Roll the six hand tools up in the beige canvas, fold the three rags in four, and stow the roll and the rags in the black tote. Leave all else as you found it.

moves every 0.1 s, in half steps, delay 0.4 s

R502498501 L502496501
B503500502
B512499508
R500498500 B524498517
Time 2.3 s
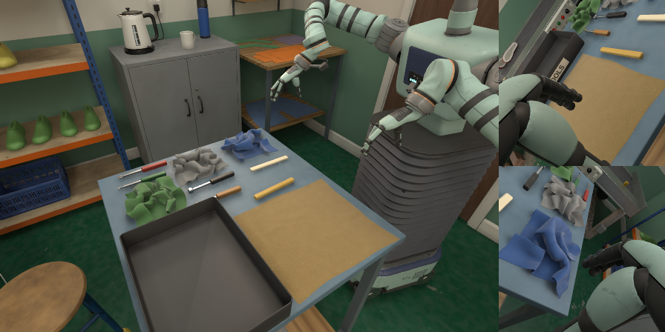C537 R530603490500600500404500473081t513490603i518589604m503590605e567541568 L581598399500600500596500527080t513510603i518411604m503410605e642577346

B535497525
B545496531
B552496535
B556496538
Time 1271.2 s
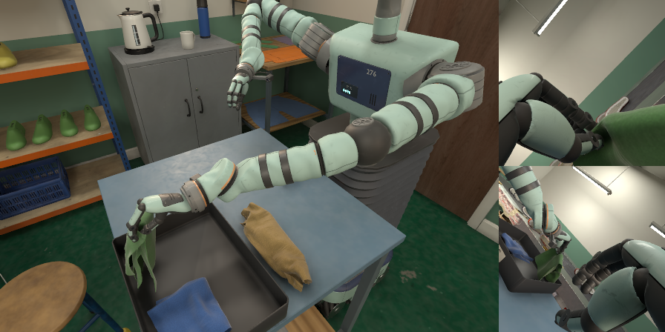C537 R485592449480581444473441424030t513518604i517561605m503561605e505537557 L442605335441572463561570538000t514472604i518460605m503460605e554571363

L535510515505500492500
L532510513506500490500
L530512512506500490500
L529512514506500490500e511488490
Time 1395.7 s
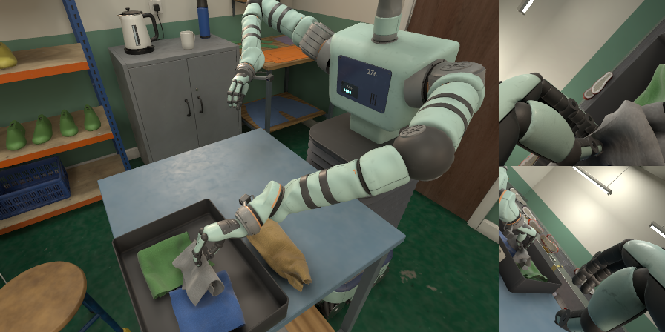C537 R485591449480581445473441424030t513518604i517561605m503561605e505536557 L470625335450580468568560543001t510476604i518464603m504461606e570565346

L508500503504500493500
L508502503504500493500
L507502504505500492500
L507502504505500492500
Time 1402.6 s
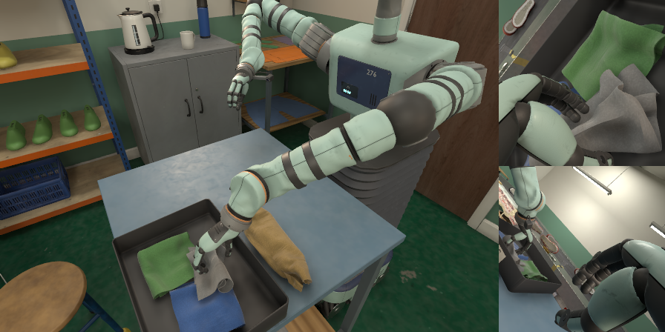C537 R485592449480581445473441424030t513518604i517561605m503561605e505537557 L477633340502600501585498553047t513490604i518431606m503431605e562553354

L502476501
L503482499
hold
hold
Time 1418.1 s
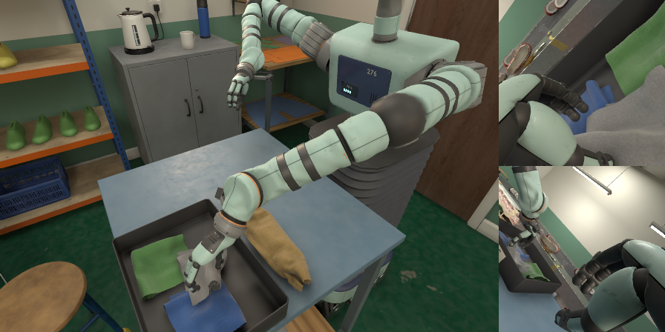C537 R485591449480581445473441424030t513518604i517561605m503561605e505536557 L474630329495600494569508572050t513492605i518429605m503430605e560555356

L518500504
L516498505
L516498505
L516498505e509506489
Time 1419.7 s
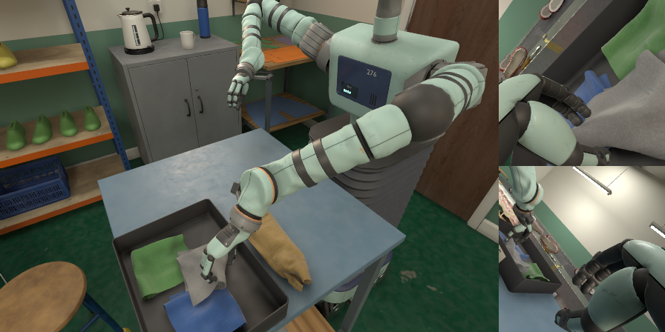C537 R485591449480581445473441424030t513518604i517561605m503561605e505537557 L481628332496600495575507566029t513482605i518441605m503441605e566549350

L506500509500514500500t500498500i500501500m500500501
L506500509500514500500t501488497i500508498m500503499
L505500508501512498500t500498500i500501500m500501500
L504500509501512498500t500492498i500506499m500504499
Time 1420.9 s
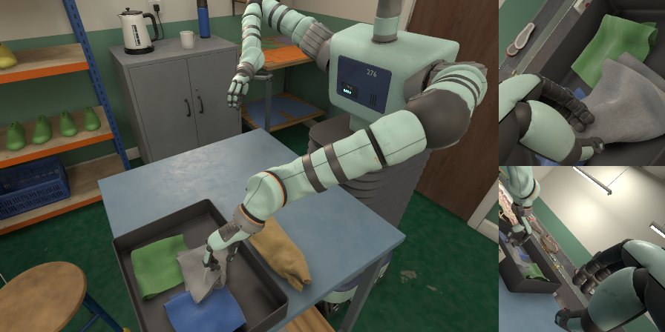C537 R485591449480581445473441424030t513518604i517561605m503561605e505537557 L482629337497600498591504541016t512475604i518446605m503446605e570550347

L505500508501514498500
L505500508501512498500e499504502
L505498508500510500500
L506498506500508500500
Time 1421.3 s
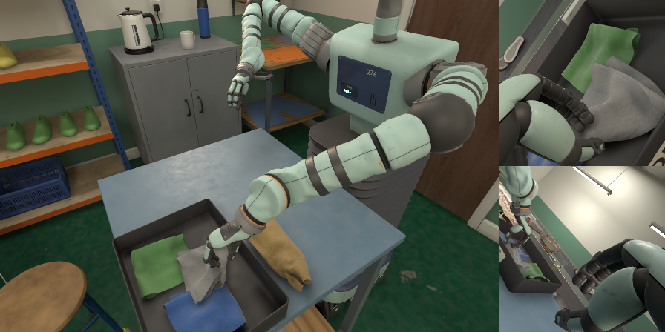C537 R485591449480581445473441424030t513518604i517561605m503561605e505537557 L482630339496600498595504531017t512475604i518446606m503446605e571551346

hold
L503498502500502500500
hold
hold
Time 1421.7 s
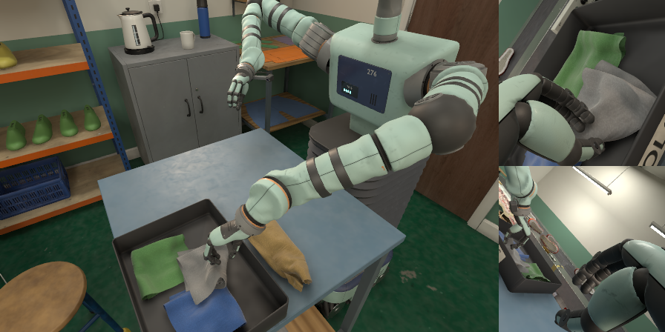C537 R485591449480581445473441424030t513518604i517561605m503561605e505536557 L482630340497600499597503522017t512475604i518446606m503446605e571551346

L500502500
L498508499
L498510499
L499512502
L499510502
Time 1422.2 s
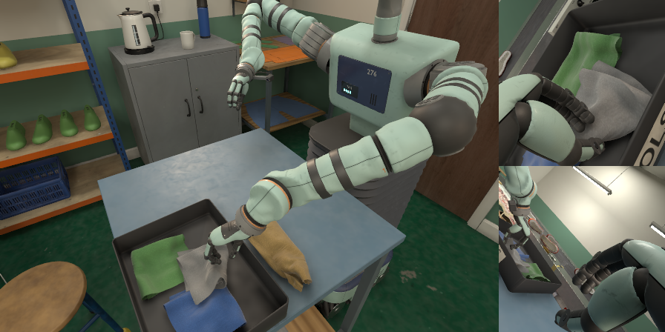C537 R485591449480581445473441424030t513518604i517561605m503561605e505536557 L482630340497600499598503521017t512475604i518446606m503446605e572552345

L503508499
L504510500
L503512502
L503510502
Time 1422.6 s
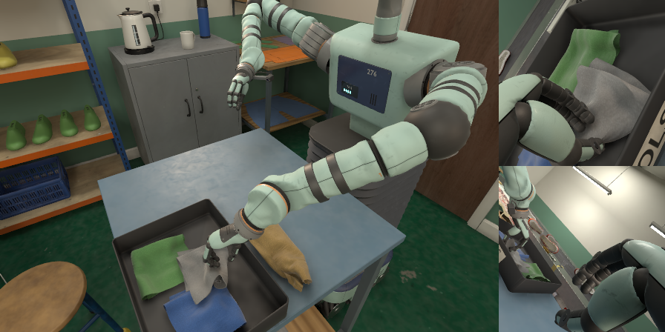C537 R485591449480581445473441424030t513518604i517561605m503561605e505536557 L482633340498600499598503521017t512475604i518446606m503446605e570554346

L502508501m500499501
L503506499
hold
hold
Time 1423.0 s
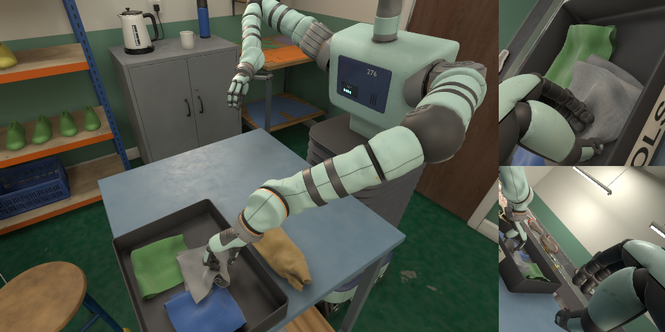C537 R485591449480581445473441424030t513518604i517561605m503561605e505536557 L481636340497600499598503521017t512475604i518446606m503446605e570556346

Lm500498501
Lt500502500i500498499m500497501
Lt500506500i500493499m500492501
Lm500491501
Li500496500m500491501
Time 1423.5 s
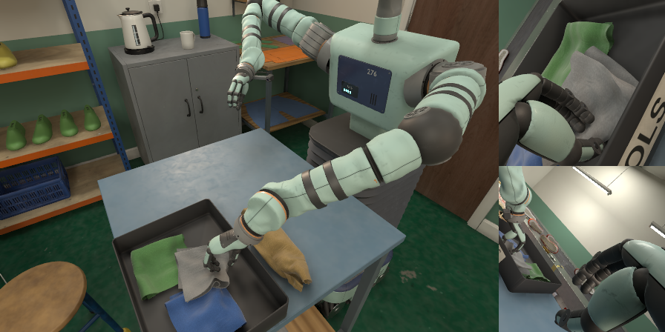C537 R485591449480581445473441424030t513518604i517561605m503561605e505536557 L481637340497600499598503521017t512475604i518446606m504446605e569557346

Li500500501
hold
L503496502
L503492502m500499501
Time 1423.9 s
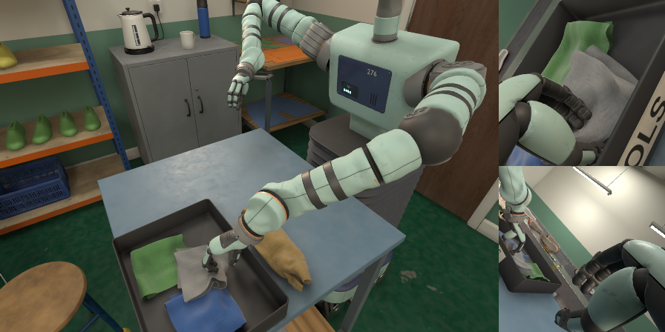C537 R485591449480581445473441424030t513518604i517561605m503561605e505536557 L481637340497600499598503521028t512480604i518440605m504440605e569557346

L502490501
L502486501m499501500
L503480502m500502500
L503476502m500503499
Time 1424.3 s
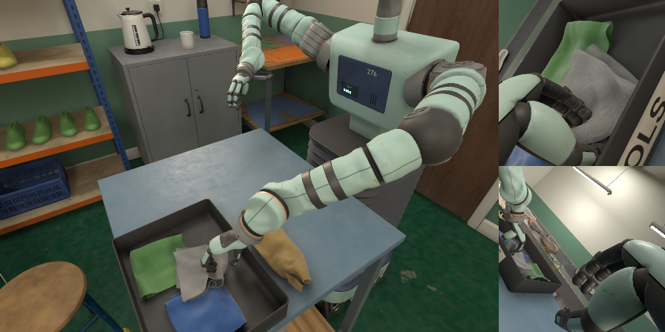C537 R485591449480581445473441424030t513518604i517561605m503561605e505536557 L481637340497600499598503521030t512481604i518440606m504437605e569557346

L504474500
L504472500
L504470500m500501500
L504472500500498500500
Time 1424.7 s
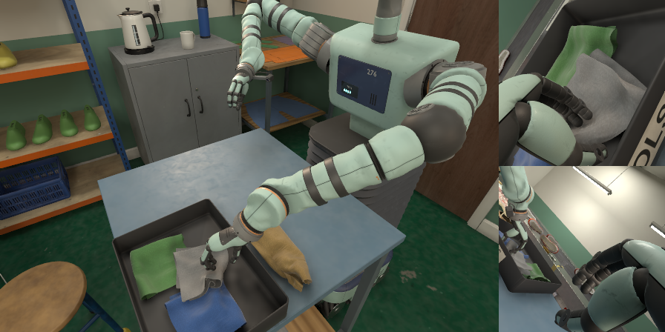C537 R485591449480581445473441424030t513518604i517561605m503561605e505536557 L481634340497600499598503521029t512481604i518440606m503438606e570555346

L506472499
L509466496501496503500e504474500
L512460496501494503500e510468499
L515454495499492502500
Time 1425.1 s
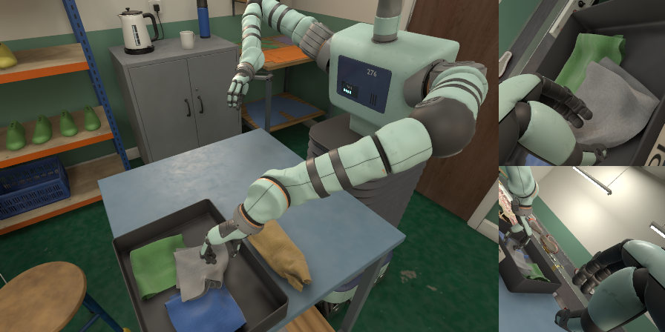C537 R485591449480581445473441424030t513518604i517561605m503561605e505536557 L481629340497600499598503521028t512481604i518440606m503440605e571552345

L519452496498488503500
L525456501499486502500
L530460509500486500500
L533466516501486498500
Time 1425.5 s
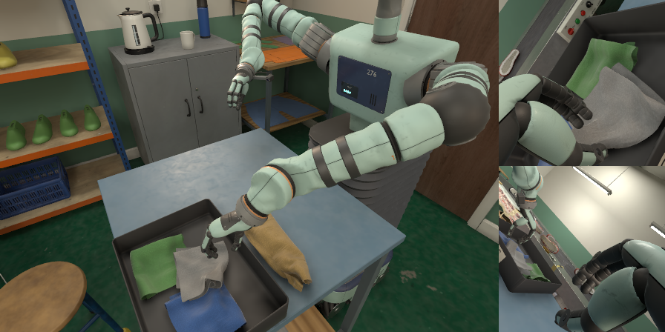C537 R485592449480581445473441424030t513518604i517561605m503561605e505537557 L483621339496600499597504525028t512481604i518440606m503440605e573546345

L537474523501486498500
L538478526501486498500
L536480525500486496500
L528484520500488496500
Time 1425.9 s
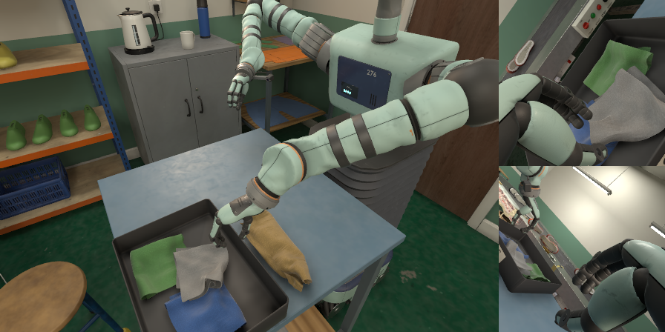C537 R485591449480581445473441424030t513518604i517561605m503561605e505537557 L488612340495600498594506535028t512481604i518440606m503440605e578538344

L519488514501492498500
L512492507
hold
hold
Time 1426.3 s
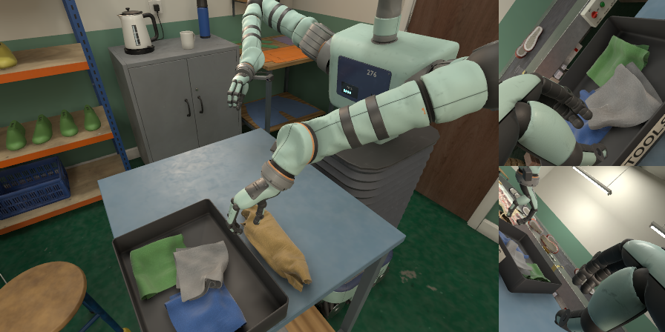C537 R485591449480581445473441424030t513518604i517561605m503561605e505537557 L496608345497600498589504545028t512481604i518440606m503440605e584530344

hold
hold
L503498502
hold
L502498501
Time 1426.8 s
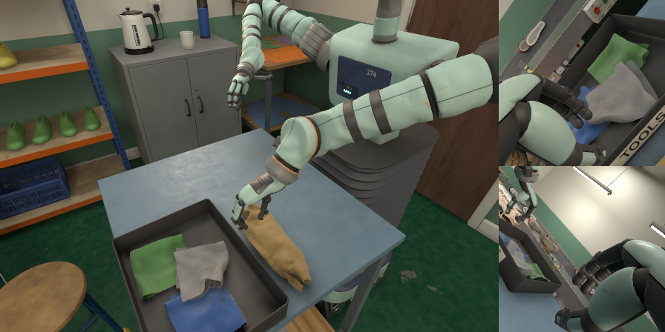C537 R485591449480581445473441424030t513518604i517561605m503561605e505537557 L497607346497600498588503547028t512481604i518440606m503440605e584529344

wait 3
B500506500
B500518500
B500527500
B499525500
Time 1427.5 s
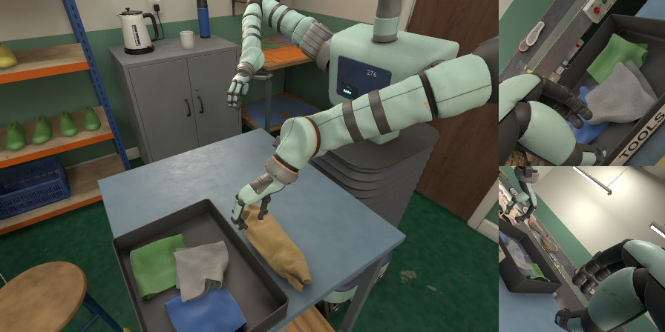C537 R485591449480581445473441424030t513518604i517561605m503561605e505537557 L497607346497600498588503547028t512481604i518440606m503440605e584530344

B499514500
hold
hold
hold
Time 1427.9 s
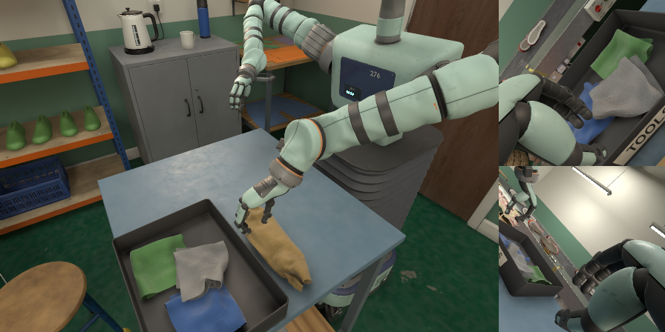C537 R490592443480581445473441424030t513518604i517561605m503561605e510536549 L501607340497600498588503547028t512481604i518440606m503440605e590530336

hold
hold
hold
hold
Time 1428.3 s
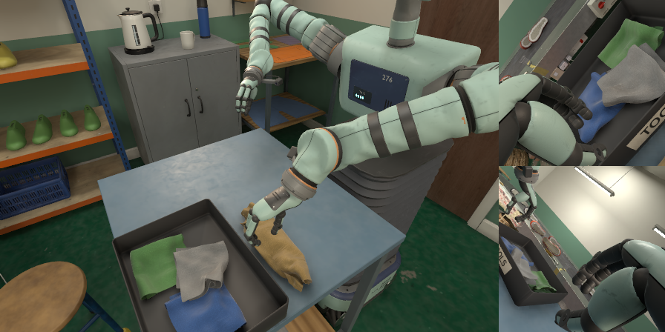C537 R491591441480581445473441424030t513518604i517561605m503561605e511537549 L503607338497600498589503546028t512481604i518440606m503440605e590529336

hold
hold
R503500492501502498500t500497500i500502500m500502500e484482476 L504498500t500502500i500497500m500497500
R507502478505506496500t500492500i500508500m500508500e473462453 L509498496t500508500i500492500m500492500
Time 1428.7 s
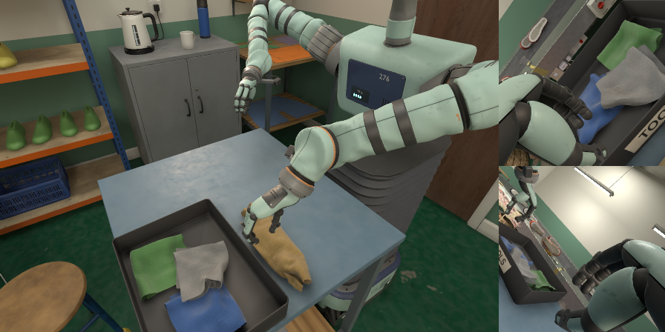C537 R491591440480581445473441424030t513518604i517561605m503561605e511537548 L503607337497600498588503547028t512481604i518440606m503440605e590530336

R507504466508510495500t500487500i500513500m500513500e464446428 L513500494t500513501i500487500m500487500
R506508457510512495500t500484500i500516500m500516500 L515502495t501517501i500484500m500484500
R505510447511516493500t500487500i500513500m500513500e456456397 L518500494t501514500i500487500m500487500
R505514442512518491500e458472394 L520500494501500498500
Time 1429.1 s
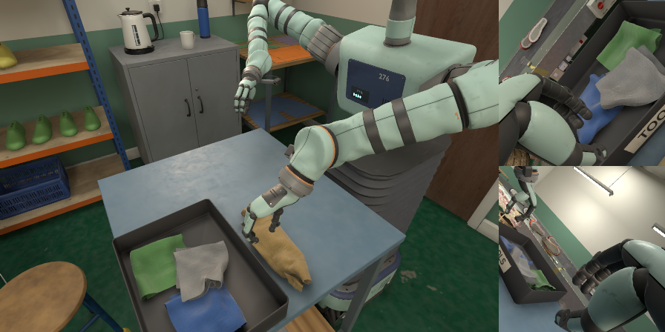C537 R491592440480581445472441424031t513518604i517561605m503561605e510535547 L503607338497600498588503547029t512482604i518440606m503440605e590529335

R509514440514518490500m500503500e465482393 L522500495
R510514438515520491500e471494395 L522502495
R509516437515520491500e479494397 L520502494
R507516436514518490500e492486396 L519500496501500498500
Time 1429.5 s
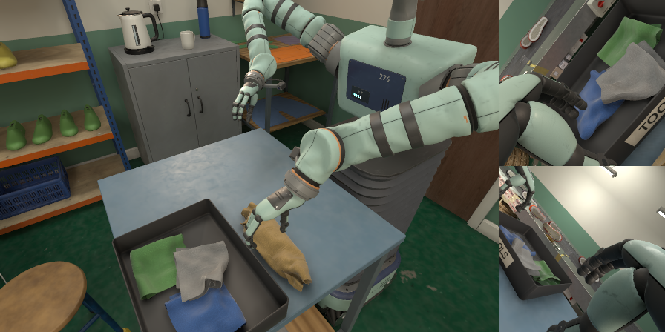C537 R492594431479586453462449423064t513502605i517578605m503578605e501525529 L506608337497600498588503547063t513498605i518422606m503423606e592530334

R507514436514518490500e504480394 L520500494
R508514439514520490500e516482392 L520500494
R508516439514520490500e522486396 L521500497
R506514438514518490500e528492402 L521500497501500498500
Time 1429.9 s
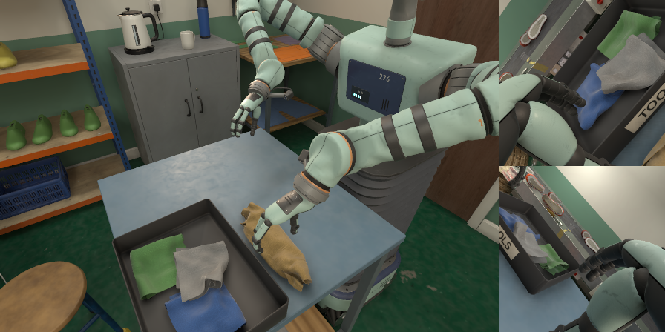C537 R493599418480592466447461425070t513498604i517581605m503581605e495522506 L510609336498600499589502546069t513502605i518420606m503420605e596530333

R505516439514518490500e532498407 L519502496
R505516439512518491500e533504412 L519502496
R504520444512518491500e532512419 L521506497
R506526449511516490500e528520428 L520512498
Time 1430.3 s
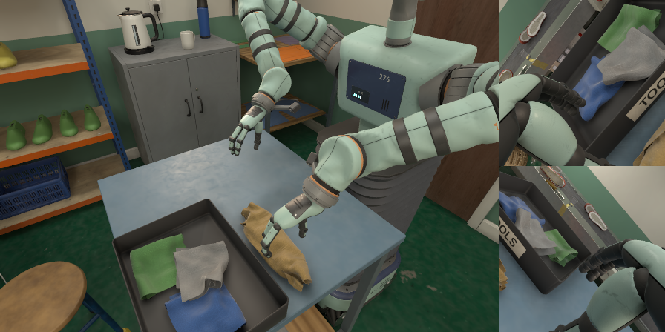C537 R494603403484596479434474430070t513498604i517581605m503581605e498518482 L514610334499600499588502547069t513502605i518420606m503420605e599530331

R505532454509514489500 L521522501
R504538460506512490500 L521530501
R502536466505510492500 L518528502
R503532473504508493500 L515524502
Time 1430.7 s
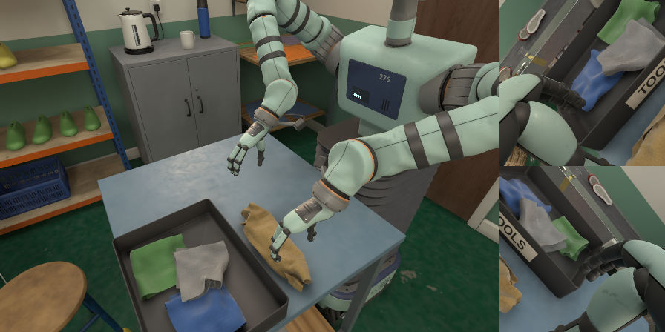C537 R495608390490599491423487438070t513498604i517581605m503581605e506518463 L518611332499600500589501546069t513502605i518420606m503420605e603530330

R503522483502504497500 L512516503
R503514492501502498500 L510510504
R501506498 L504504505
hold
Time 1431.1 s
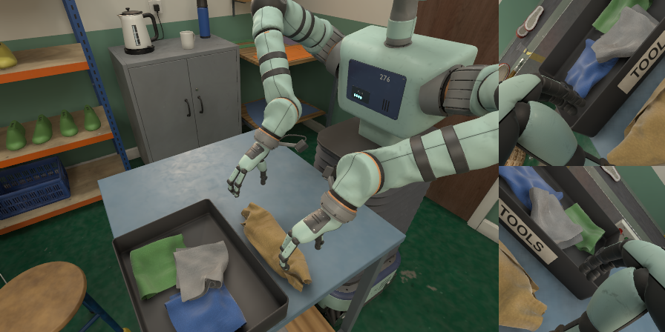C537 R496617380497600499417497445070t513498604i517581605m503581605e509525451 L522617332499600500589501547069t513502605i518420606m503420605e605534328

L501496503
hold
hold
hold
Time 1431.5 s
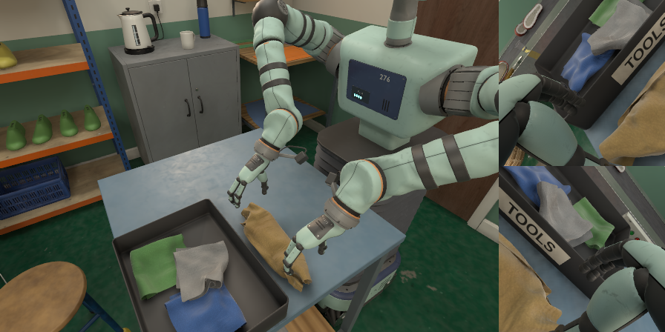C537 R497621377499600500415500447070t513498604i517581605m503581605e510529448 L524621332499600500589501547069t513502605i518420606m503420605e606536327

hold
L500496504
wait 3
R501506503 L501506503
R501516503 L501518503
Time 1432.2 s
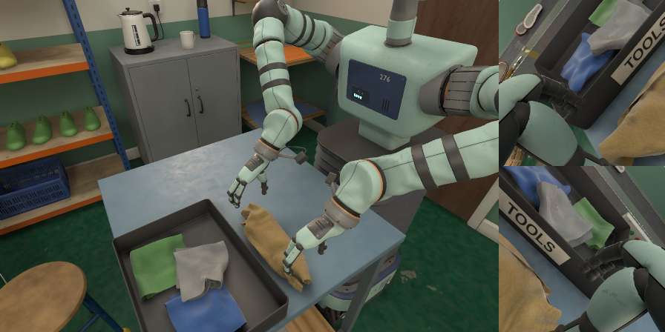C537 R496621377499600500415499447070t513498604i517581605m503581605e510529448 L524621332500600500589501547069t513502605i518420606m503420605e605535327

R502528501 L501528503
R502536501 L501534503
R501540503 L501538503500498500500
R501540503 L501540503
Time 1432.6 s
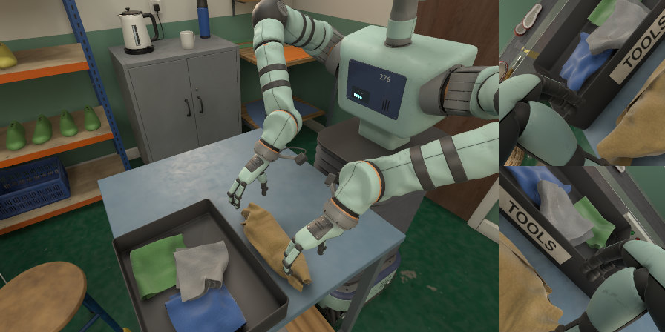C537 R496622377499600500415500447070t513498604i517581605m503581605e510530448 L524622332500600500589501546069t513502605i518420606m503420605e605536327

R501540503 L500538504500500500500e476526501
R502538504 L501536503
R502528504 L501528503
R503520502 L501520503
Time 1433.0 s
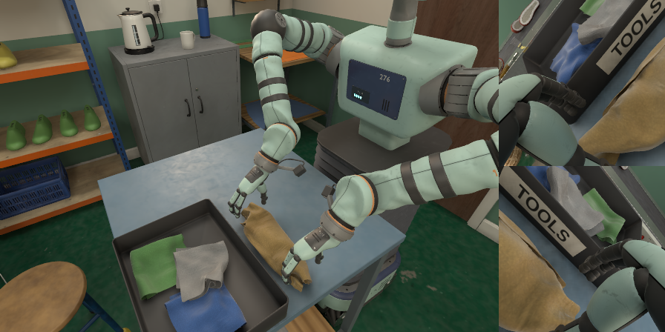C537 R496631377499600500415500447070t513498604i517581605m503581605e509536445 L524631332500600500588500547069t513502605i518420606m503420605e603541326

L501508503
hold
R501496503
hold
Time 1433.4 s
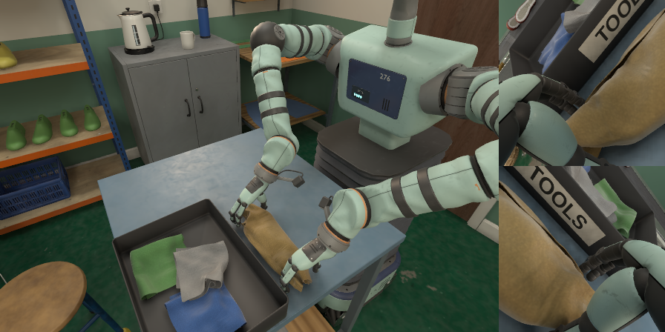C537 R497639377499600500415500447070t513498604i517581605m503581605e509542443 L524638332500600500588500547069t513502605i518420606m503420605e600546326

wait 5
Rt500505500i500494500m500495500 Lt500495500i500503500m500505500
hold
Rt500505500i500494500m500495500 Lt499495500i500503500m500505500
Rt500505500i500494500m500495500 Lt499496500i500503500m500505500
Rt500505500i500494500m500495500 Lt500496500m500505500
Rt500505500i500494500m500495500 Lt500496500i500503500m500505500
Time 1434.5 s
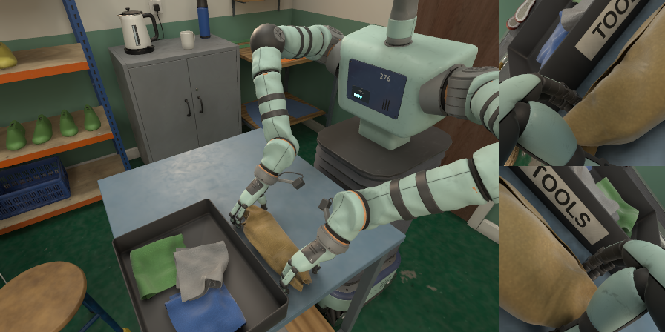C537 R497639377499600500415500447068t513499604i517579605m503580605e509544443 L524639332500600500588500547067t513501605i518421606m503421605e599548326

Rt500505500i500495500m500495500 Lt500496500i500503500m500505500
Rt500505500i500495500m500495500 Lt500496500m500505500
Rt500505500i500495500m500495500 Lt500496500i500503500m500505500
Rt500504500i500495500m500495500 Lt500496500i500503500m500505500
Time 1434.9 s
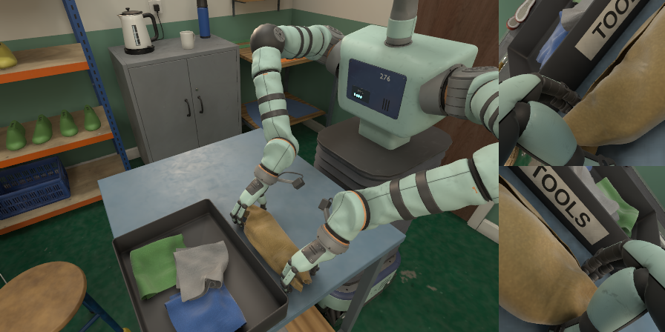C537 R497639377499600500415499447054t513506604i517571605m503573605e509544443 L524639332500600500588500547056t513495605i518425606m503428605e599548326

Rt500504500i500495500m500495500 Lt500496500i500503500m500505500
Rt500504500i500495500m500495500 Lt500496500i500503500m500505500
Rt500504500i500496500m500495500 Lt500496500i500504500m500505500
Rt500504500i500496500m500495500 Lt500496500i500504500m500505500
